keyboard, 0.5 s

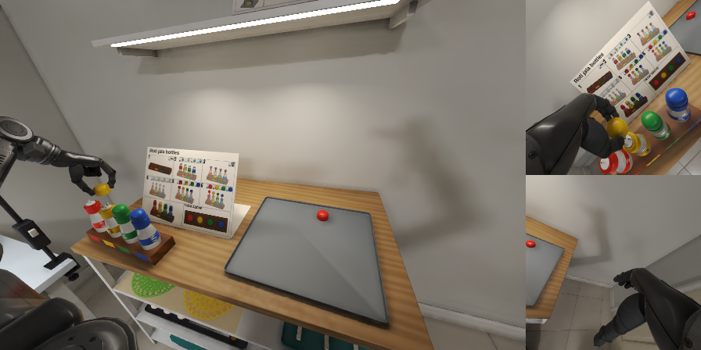R 376 104 113, 0 100 0, 64 0 77, 96, tips 15 -12 123, 21 106 124, 4 106 125, -13 107 122, -28 104 102. L -530 287 500, 1 100 -1, -52 0 -85, 33, tips 15 -23 124, 24 -70 125, 6 -71 125, -10 -42 56, -22 -42 51. Base. Camera 512, -3 49 87, 100 7 0

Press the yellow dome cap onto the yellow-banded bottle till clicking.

L> a10 f25 s2 q1 x15
